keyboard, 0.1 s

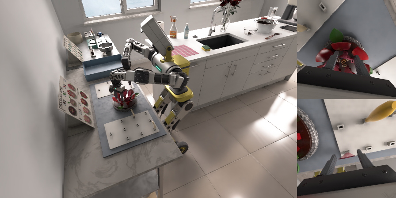R -226 816 1216, 0 100 0, -37 0 93, 64. L -272 789 954, -3 100 -4, -85 -1 53, 50. Base. Camera 895, -3 65 76, 100 5 0

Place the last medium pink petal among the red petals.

L> f1 x4
